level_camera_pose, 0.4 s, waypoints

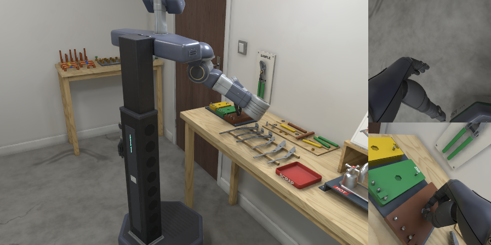R 318 709 1713, 3 100 2, 64 -3 77, 0, tips 15 36 124, 17 56 126, 6 45 62, -10 42 56, -22 42 51. L -376 1116 1924, 26 88 -40, 49 -48 -73, 96, tips 15 12 123, 21 -106 124, 4 -106 125, -13 -107 122, -28 -104 102. Base. Camera 1612, 0 41 91, 100 0 0
R579677678503600502564497577000t500500500i500500500m500500500r500500500l500500500 L406779731526588460549452427096t500500500i500500500m500500500r500500500l500500500 B500500500

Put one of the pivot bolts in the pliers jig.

R580677678503600502563497577008t500495500i499508500m500498503r500498503l500499502
